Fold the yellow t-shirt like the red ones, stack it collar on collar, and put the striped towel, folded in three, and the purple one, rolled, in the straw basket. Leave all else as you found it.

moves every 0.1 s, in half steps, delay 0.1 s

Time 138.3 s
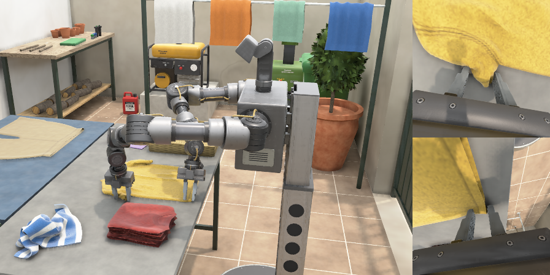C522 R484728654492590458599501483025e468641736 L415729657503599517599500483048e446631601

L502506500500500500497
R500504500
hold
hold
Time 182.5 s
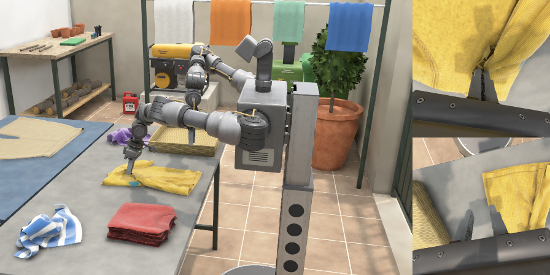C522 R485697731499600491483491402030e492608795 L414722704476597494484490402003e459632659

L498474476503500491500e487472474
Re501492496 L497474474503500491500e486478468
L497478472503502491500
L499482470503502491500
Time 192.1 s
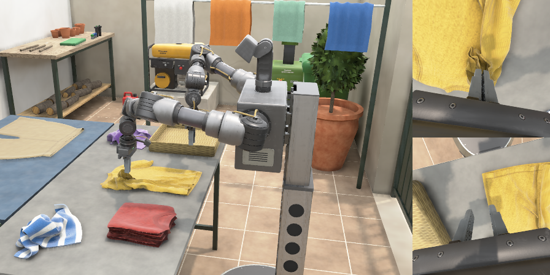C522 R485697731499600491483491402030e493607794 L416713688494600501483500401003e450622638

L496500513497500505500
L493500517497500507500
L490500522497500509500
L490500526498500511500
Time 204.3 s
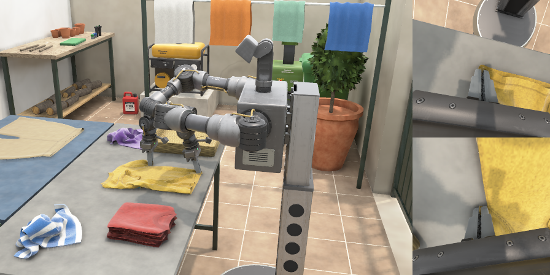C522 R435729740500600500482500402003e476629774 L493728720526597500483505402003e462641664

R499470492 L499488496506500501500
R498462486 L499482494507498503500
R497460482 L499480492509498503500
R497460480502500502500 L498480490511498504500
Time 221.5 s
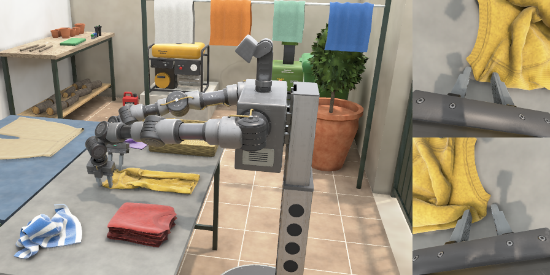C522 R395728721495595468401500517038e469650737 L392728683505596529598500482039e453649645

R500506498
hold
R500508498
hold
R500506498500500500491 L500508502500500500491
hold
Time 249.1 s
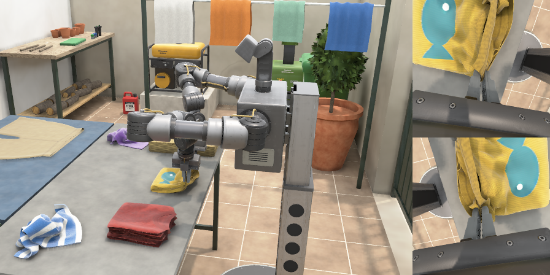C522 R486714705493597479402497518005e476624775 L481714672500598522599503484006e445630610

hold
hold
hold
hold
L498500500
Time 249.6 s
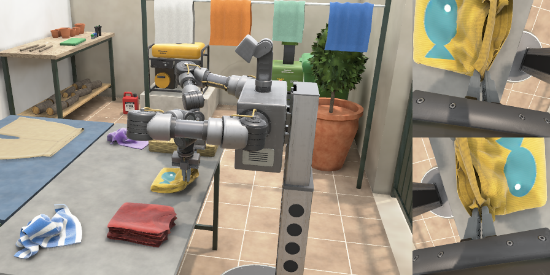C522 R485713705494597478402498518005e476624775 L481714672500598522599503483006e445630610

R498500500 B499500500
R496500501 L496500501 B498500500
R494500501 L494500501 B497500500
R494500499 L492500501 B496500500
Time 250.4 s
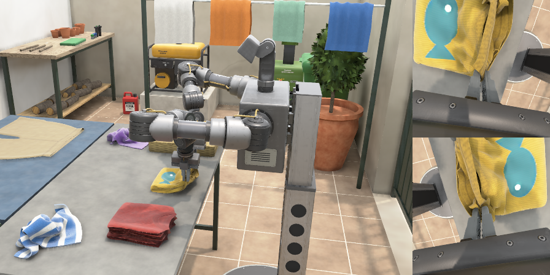C522 R485713705494597478402498518005e480624776 L481714672501598522599503483006e448630608

R484500503 L482500503 B492500500
R482500503 L482500503 B491500500
R478500504 L480500503 B490500500
R478500504 L478500504 B489500500
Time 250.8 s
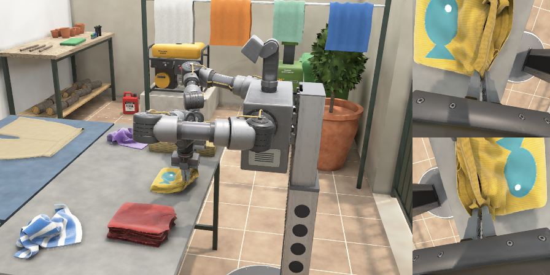C522 R485713705494597478402498518005e484625777 L480714672501598522599503483006e452631606

R478500504 L478498504 B488500500
R476500504 L476500504 B487500500
R474498505 L474500505 B487500500
R472498505e502492502 L472500505 B486500500
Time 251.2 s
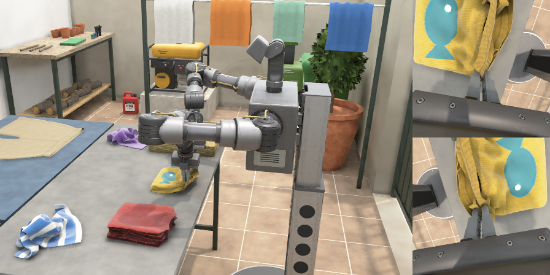C522 R485713705494597478402498518005e490625777 L481714672501598522599503483006e457631603

R470500505 L470500505 B486500500
R470500505 L470500505 B485500500
R470500505 L470498505 B484500500
R467500506 L468498506 B483500500
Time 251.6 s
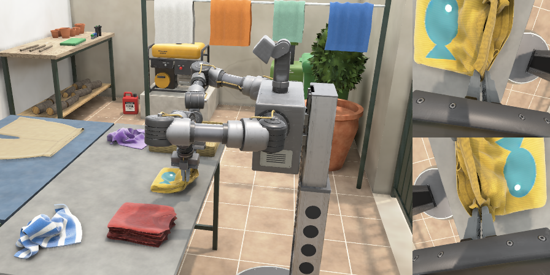C522 R485713705494597478402498518005e496624776 L480714672501598522599503483006e463631601

R468498506 L468498506e502492500 B484500500
R467498506 L467500506 B484500500
R465500506 L465500506 B483500500
R465500506 L467498506 B482500500
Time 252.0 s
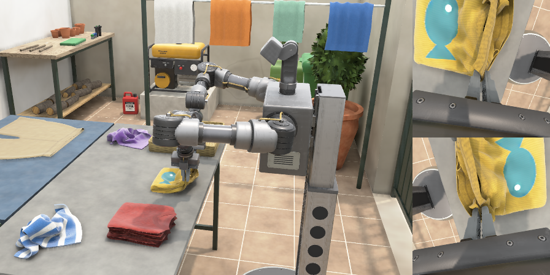C522 R485713705494597478402498518005e503625775 L480714672501598522599503483006e470630599

R467500506 L467500506 B482500500
R467500506 L467500506 B482500500
R465500506500500502500 L465500506 B482500500
R465500506e497494492 L463500507 B482500500
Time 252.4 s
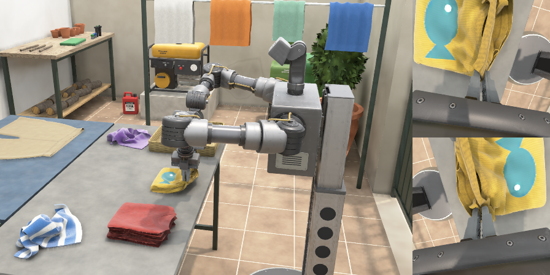C522 R485714705494597478402498518005e510625773 L480714672501598522599503483006e478630598

R465498506 L465500506 B482500500
R465498506 L465500506 B482500500
R467502506 L465500506 B482500500
R465500506 L465498506 B482500500
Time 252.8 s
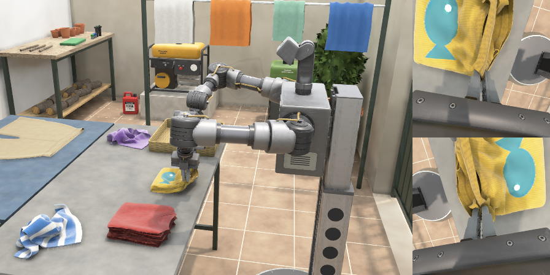C522 R485713705494597478402498518005e517625770 L480714672501598522599503483006e485630598

R465500506 L467498506 B482500500
R467500506 L467500506 B483500500
R467500506 L467500506 B483500500
R467498506 L467500506 B483500499
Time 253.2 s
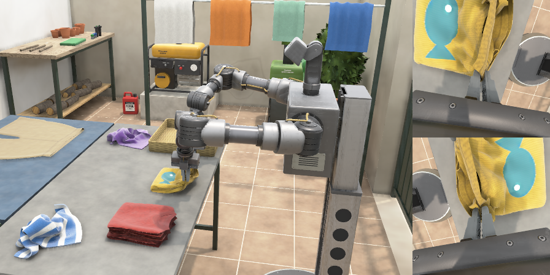C522 R485713705494597478402498518005e523625767 L480714672501598522599503483006e492630599

R468498506 L467500506 B484500499
R468498506 L468500506 B484500500
R470500505 L470500505 B485500500
R470500505 L470500505 B485500500
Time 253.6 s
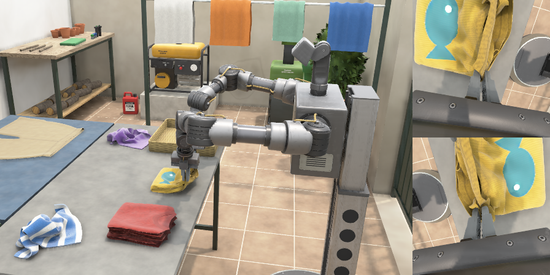C522 R485713705494597478402498518005e529625763 L480714672501598522599503483006e499630601

R472500505 L472498505 B486500500
R472500505 L472498505 B486500500
R474500505 L474500505 B487500500
R476498504 L476500504 B487500500
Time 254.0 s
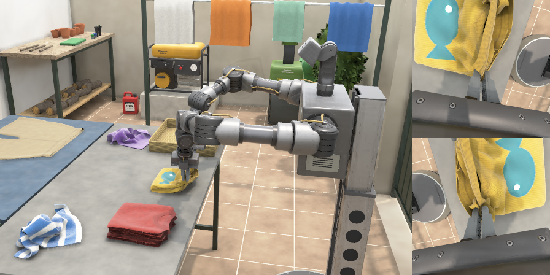C522 R485713705494597478402498518005e533626759 L480714672501598522599503483006e504630603

R478500504 L478500504 B488500500
R478500504 L480500504 B489500500
R480500504e495494483 L480500504 B490500500
R482500503 L480500504 B491500500
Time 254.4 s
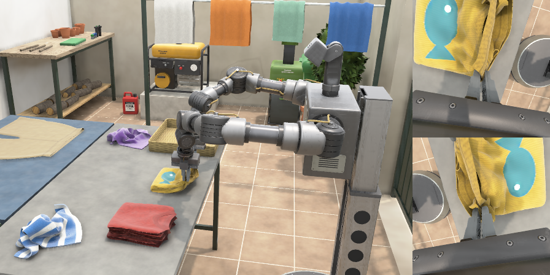C522 R485714705494597478402498518005e537626755 L480714672501598522599503483006e509630605

R484498503 L484500503 B492500500
R484500503 L486500502 B493500500
R486500502 L488500502 B494500500
R490500502 L488498502 B495500500
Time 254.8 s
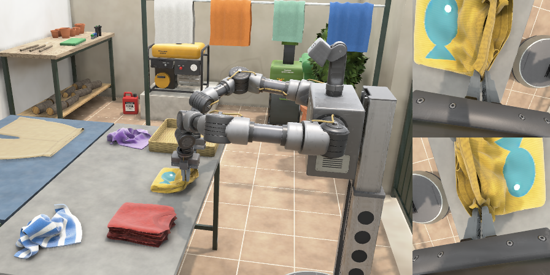C522 R485713705494597478402498518005e539626752 L481714672501598522599503483006e512630607

R492500501 L490500502 B495500500
R494500501 L494500501 B496500500
R496498501 L496500501 B497500500
R496498501
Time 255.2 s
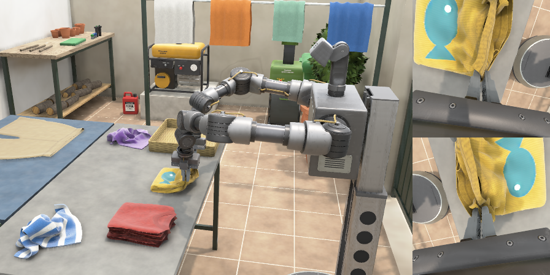C522 R485713705494597478402498518005e540626751 L481714672501598522599503483006e514630608

hold
hold
hold
hold
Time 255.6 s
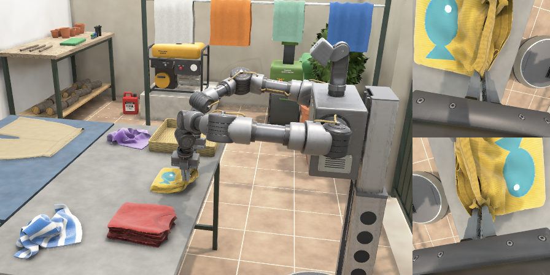C522 R485713705494597478402498518005e540626751 L480714672501598522599503483006e514630608

R502500500500500502500 L502500500500500502500
R502504500501500506500 L502504500501500506500
R504510499502500510500 L502508500502500510500
R506512499502500514500 L504512499502500514500
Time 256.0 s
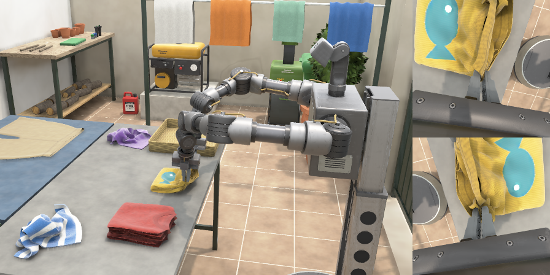C522 R485714705490597479402494518005e541626753 L481715672497597523598507483006e514631606

R508514499503500518500 L506514499503500518500
R508516499506500521500 L508514499504500520500
R510516498506500523500 L510514498502500522500
R512514498504500522500 L512514498504500522500
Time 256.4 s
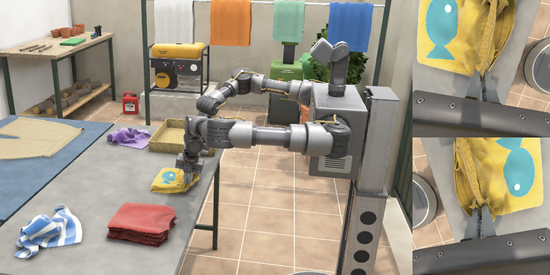C522 R487718705476596483404479517005e543628758 L482718672484596524596521484006e513633600

R512514498504500522500 L512512498504500522500
R512512498504500522500 L509512496504500522500
R511512496504500522500 L512512498502502522500
R514510498504500522500 L512510498504500522500
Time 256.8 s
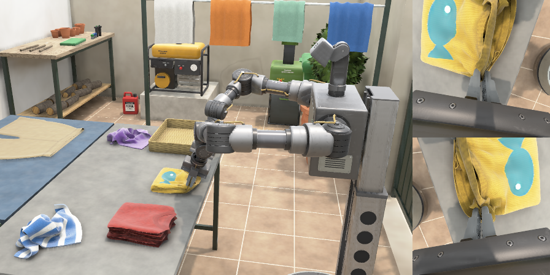C522 R489720704461591485408464517005e544630762 L484720671469591527592536484006e513636596

R514510498504500524500 L514508498504500524500
R516508497504500524500 L515510495504500524500
R516508497504500522500e503506504 L516508497504500522500
R518508497504500522500e500510502 L518508497504500522500
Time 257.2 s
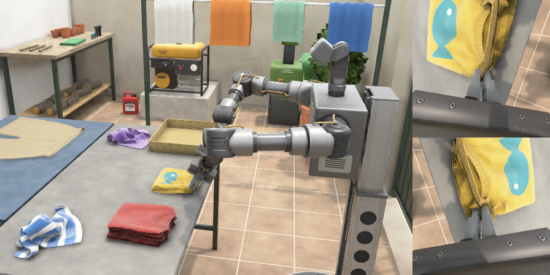C522 R492722704447584488415449515005e545633764 L487722671455584529585551485006e513639593

R518508497504500522500 L518506497504500522500
R520506496504500522500 L520506496504500524500e501512504
R520506498504500524500 L520506496504500524500
R520504496504500524500 L520506498504500522500
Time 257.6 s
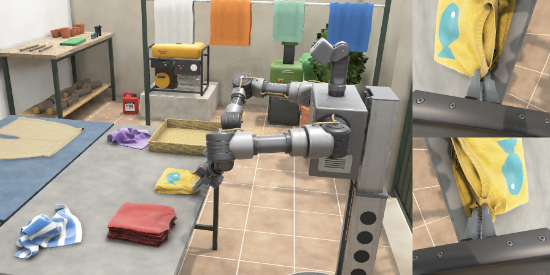C522 R496723703434575490425436514005e545637765 L491723670441575532575565487006e514642593

R520504496504500522500 L520504496504500522500
R520504496504500522500 L520502496504500522500
R522504496504500522500 L522504496502500522500
R523504494504500522500e496522487 L524504498502500524500
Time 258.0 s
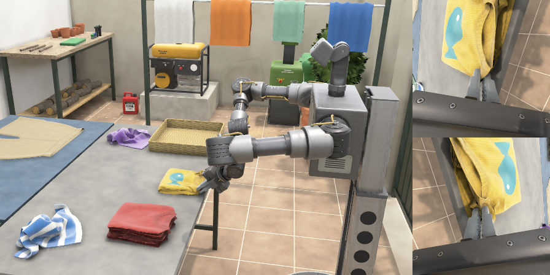C522 R500724702423564492436424512005e545643764 L495724669431564533565576489006e514648595

R524504496504500524500 L526504495504500524500
R524504496504500524500 L523502494504500522500
R524502496504500520500 L522502496504500520500
R520500496503500516500 L518502497503500518500
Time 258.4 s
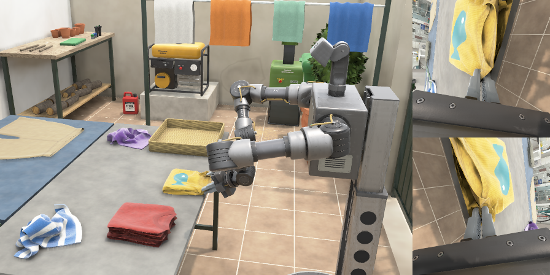C522 R505725701414551494449415509005e542643757 L500725668422551535552585491006e515654598

R514500498502500512500 L514502498502500512500
R508500499501500508500 L510500498501500508500
hold
hold
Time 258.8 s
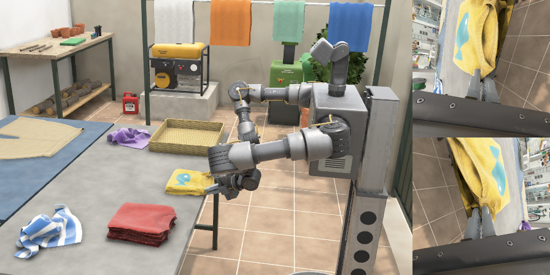C522 R507725701411546494454412508005e540642752 L502725668419546536546588492006e516657600

hold
hold
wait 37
R500500500500500500513 L500500500500500500512
hold
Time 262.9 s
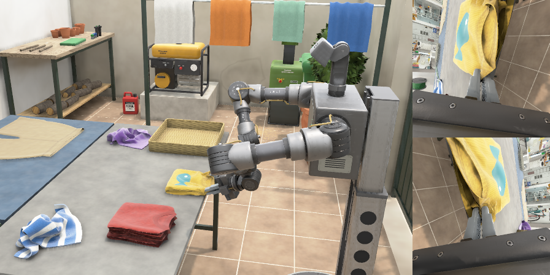C522 R507725701411546494454412508005e540642752 L502725668419546536546588492006e516656600

hold
hold
hold
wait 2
R504498501500500502500 L504498499500500502500
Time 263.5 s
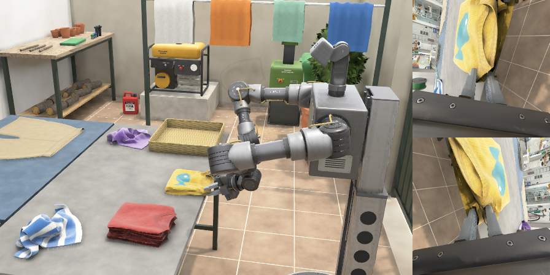C522 R507725701411546494454412508018e540642752 L502725668419546536546588492018e516656600

R508498501 L508498499
R514498500501500506500 L511498496501500506500
R518498499501500508500e501522496 L515496493501500508500
R524498500504500509500 L523498492502500510500
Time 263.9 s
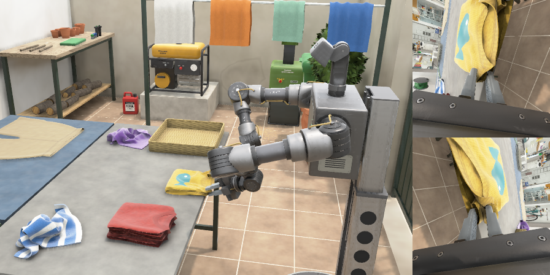C522 R510725701410543495457410508018e540644750 L504724667417543536543590492018e516660599

R527498501504500509503 L527498491502500510503
R529500501502500512500e503534493 L527498491502500512500
R528498499502500510507e504536499 L525498491502500512507
R528500499501500508500e507538505 L525500491502500510500
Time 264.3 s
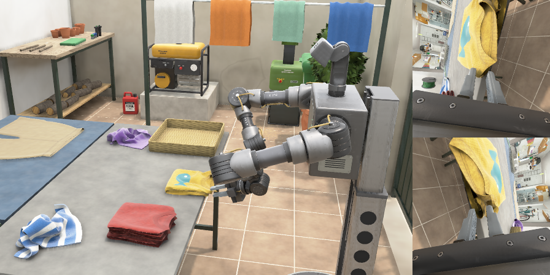C522 R515724701407536495463407506025e541651751 L510724665414536536536593494025e518666598

R527500501501500508504e507536503 L527502491501500508504
R524502500501500508500e509536503 L523502492501500506500
R522502498501500506500e509534505 L519502493501500506500
R516502499501500504500e507528505 L513502496
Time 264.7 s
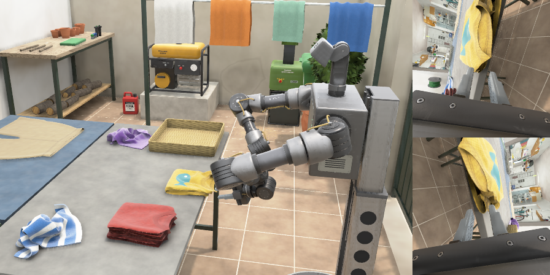C522 R521725701405532495468405505029e543658752 L514725664412531537532595494029e520670598

R508500501501500504500e504520501 L510502498501500504500
L504500499
hold
R500500500
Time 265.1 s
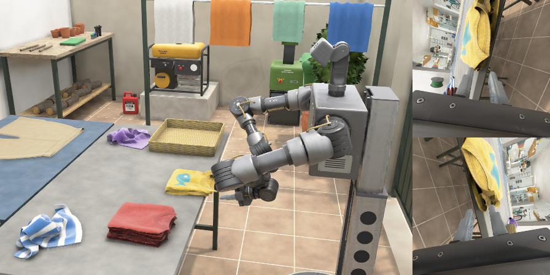C522 R522725701405530496470405505029e543660752 L516725663412530537530595495029e520671599

hold
R502500500500500500505 L500500500500500500503
R502500500500502498500e506506511
R500500500499502496516e509510519 L500502500498498500507
R498498500499502492500 L500502500
R500498500498502488516 L500504498500496498505
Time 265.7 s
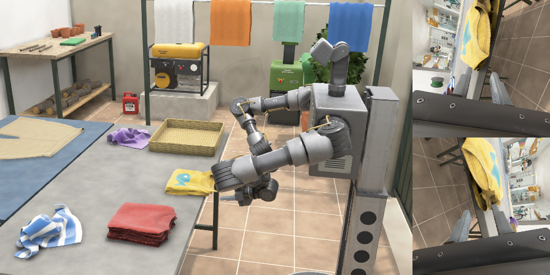C522 R522725701405532496468406505045e545662755 L516725663412530536530595494036e520672598

R500498500499504484500 L498504498500496500500
R498498500499504484518 L496504501498496500506
R496496501499504482500 L494502501498496500500
R496496501497504482515 L494504501498494500505
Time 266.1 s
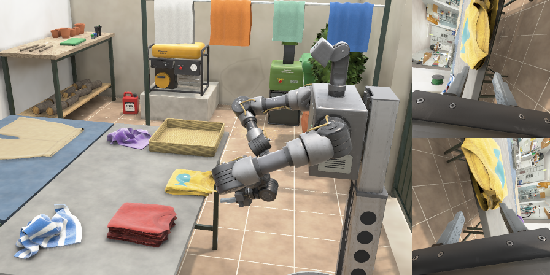C522 R521724701409542499458410507077e549664764 L515726663411531533530595494047e521674598

R496498499497504484500 L492504501
R494496499498504486500 L490502502500496500500
R486496500498502488500 L485500505
R480496500499500492500 L481500507
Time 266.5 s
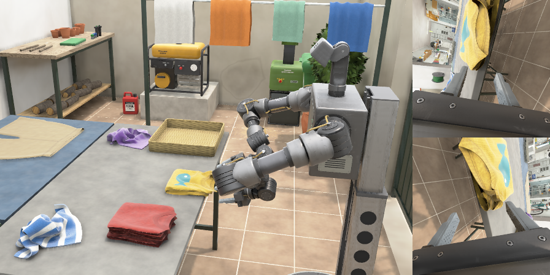C522 R520724701415553501448415510090e558672774 L513726664410531530531595495052e521674598

R471496499499498496500 L473500509
R467496500499498496500 L471502509
R465496500 L471500509
R468500502500500498500 L473498509
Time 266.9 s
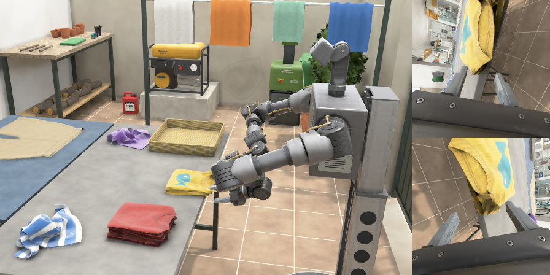C522 R514723701417556500444418510090e563678777 L508727666410530530530595495052e520670601

R467498500 L475498509
R472502501 L479500506
R478502500 L485500505
R488508500
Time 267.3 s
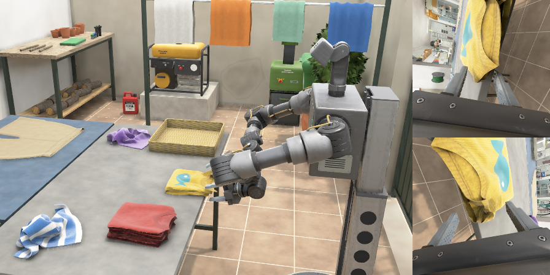C522 R508724702418557501444418510090e564680777 L503727667410530530530595495052e518666603

R495514497 L498500500
R500520498
R500526500
R500526502
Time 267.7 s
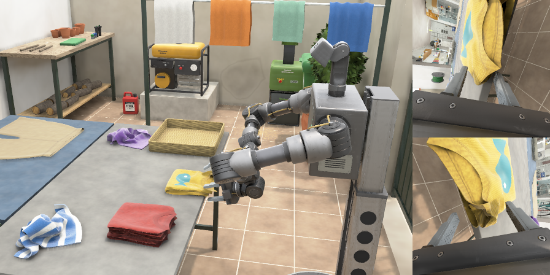C522 R507727701417556500444418510090e559673775 L502727667410531530531595495052e518666603

R500520502
R502514502
hold
hold
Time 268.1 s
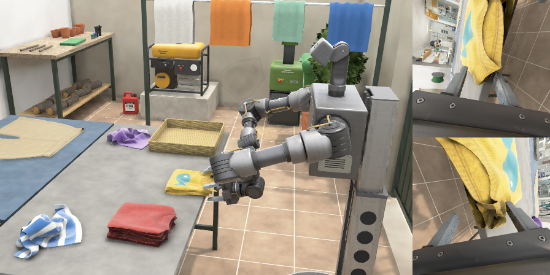C522 R507731701417556500444418510090e555669772 L502727667410531530531595495052e518666603

hold
R500500500 L500498500500500500474
hold
L500500500
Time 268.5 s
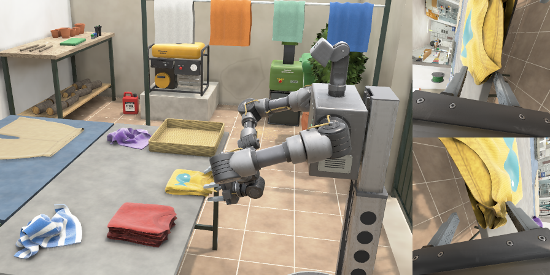C522 R507731701418557500444418510090e556669773 L502726667410531530531595495052e518666603

R500500500
hold
hold
hold
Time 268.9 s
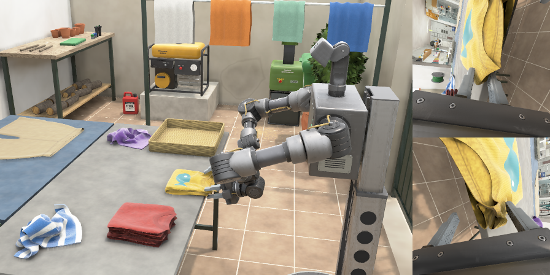C522 R507731701418557500444418510090e556669773 L502727667410531530531595495026e518666603

L500500500500500500490
L500500500500500500490
L500500500498500500490
hold
L500500500500500500500
L500498500
hold
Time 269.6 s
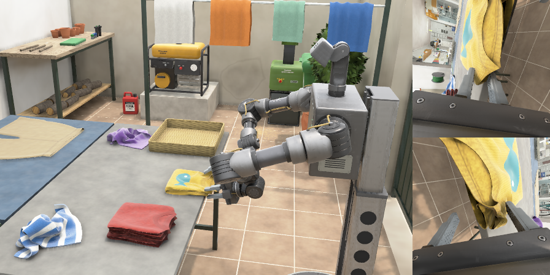C522 R507731701418557500444418510090e556669773 L502726667410531530530595494016e518666603

L500500500500500500492
L500500500500500500492
hold
hold
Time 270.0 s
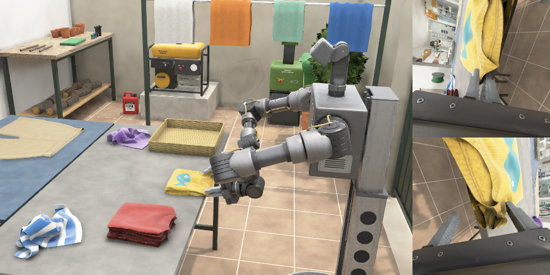C522 R507731701418557500444418510090e556669773 L502726667410531530531595494009e518666603

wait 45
R502500500
R504502499
R508502497 L502500500
R511502496
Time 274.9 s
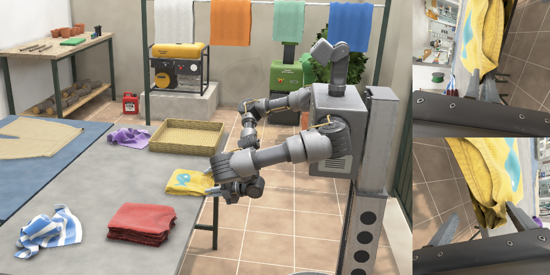C522 R507731701418557500444418510090e555669772 L502726667410531530531595494009e518666603

R516504497
R518504497 L502498500
R518504497 L504498499
R518504497
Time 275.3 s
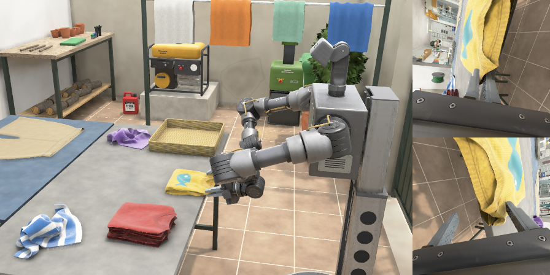C522 R511732701418557500444418510090e554667770 L502726667410531530531595494009e518667603

R518504497 L504500499
R518504497 L506500499
R518504497 L508500499
R518504497 L508500499
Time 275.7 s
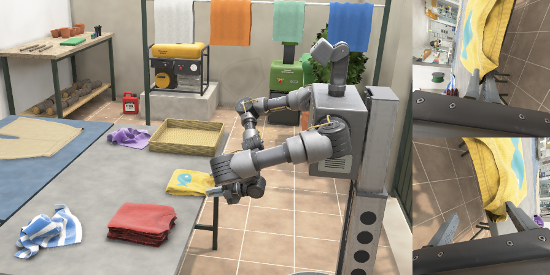C522 R514733700418557500444418510090e552666768 L503726667410531530531595494009e519668602

R518504497 L510500498
R518506497502500498500 L512500498
R516504497 L512500498
R514504500500500500500 L510500498
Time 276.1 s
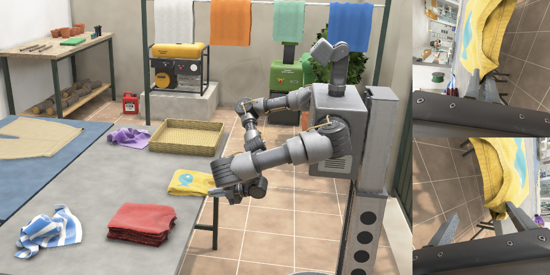C522 R518734699418557501443418510090e552668768 L506726667410531530531595494009e519669601

R510502498 L506498499
R506500497 L504500497
L502500500
hold
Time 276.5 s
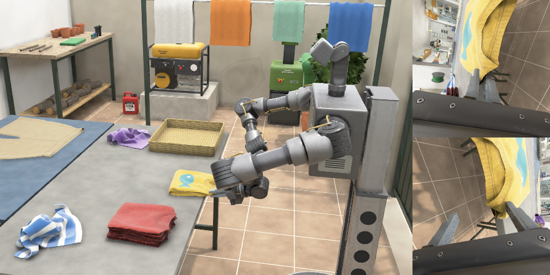C522 R519734699418557500443418510090e551666766 L507726666410531530531595494009e520670601

hold
hold
R500498500500500502500
R500496502501500504496
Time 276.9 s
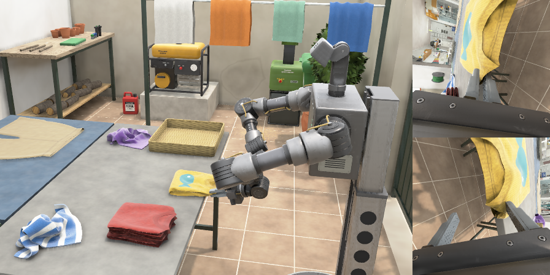C522 R519734699418557500444418510090e551666766 L507726667410531530531595494009e520670601

R498490502501500508500
R496486503502500512492
R494484501502500514500
R492484503503500516495e482480467
